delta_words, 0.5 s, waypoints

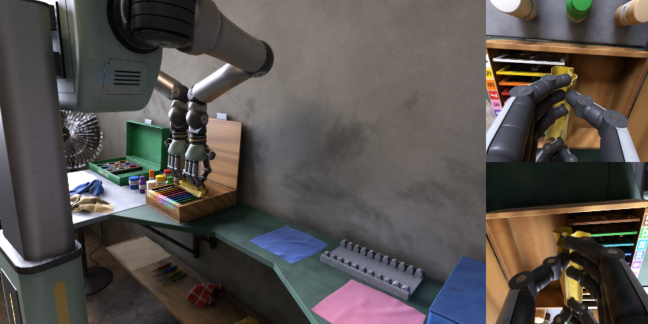R -152 347 1089, 2 100 3, -71 3 -70, 0, tips 0 -5 143, 23 4 145, 0 11 148, -23 4 145. L -232 348 1173, 2 100 2, 72 -3 70, 0, tips 0 7 143, 23 -4 145, 0 -9 147, -23 -3 145. Base. Camera 454, 1 24 97, 100 -2 0

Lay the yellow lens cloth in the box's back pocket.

R right 25 down 36 away 25 tipaway 3 tipright 3t500505497i500500500m500492497r500500500 L right 26 down 36 away 26 tipaway 3 tipright 3t500496498i500500500m500505498r500499500 B500500500
